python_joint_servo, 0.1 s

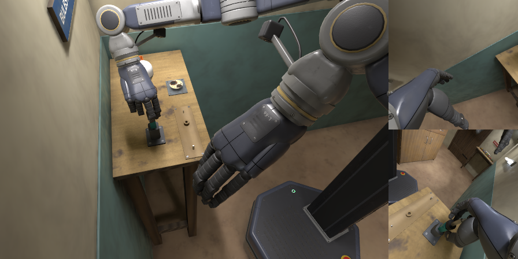R joints 42 68 -59 28 88 -98 -110, 545 -373 116, 0 0 -100, -5 100 0, 28, tips 15 25 124, 24 68 126, 6 68 125, -10 40 66, -22 39 60. L joints 6 82 -78 93 45 -98 79, 492 -50 274, 0 0 -100, -100 0 0, 96, tips 15 12 123, 21 -106 124, 4 -106 125, -13 -107 122, -28 -104 102. Torso joints 692. Base. Camera 628 101 619, -26 -57 -78, -91 42 0
right.servo_j([0.738, 1.195, -1.036, 0.496, 1.542, -1.705, -1.921])
right.gripper.move(0.028)
right.move_thumb(0.015, 0.025, 0.124)
right.move_index(0.024, 0.068, 0.126)
right.move_middle(0.006, 0.068, 0.125)
right.move_ring(-0.010, 0.040, 0.066)
right.move_little(-0.022, 0.039, 0.060)
left.servo_j([0.099, 1.425, -1.356, 1.627, 0.782, -1.704, 1.379])
left.gripper.move(0.096)
left.move_thumb(0.015, 0.012, 0.123)
left.move_index(0.021, -0.106, 0.124)
left.move_middle(0.004, -0.106, 0.125)
left.move_ring(-0.013, -0.107, 0.122)
left.move_little(-0.028, -0.104, 0.102)
torso.move(0.692)
base.move(0.000, 0.000, 0.000)

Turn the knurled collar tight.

right.servo_j([0.754, 1.185, -1.035, 0.528, 1.537, -1.693, -1.897])
right.gripper.move(0.018)
right.move_thumb(0.015, 0.030, 0.124)
right.move_index(0.024, 0.062, 0.126)
right.move_middle(0.006, 0.064, 0.126)
right.move_ring(-0.010, 0.040, 0.065)
right.move_little(-0.021, 0.039, 0.060)
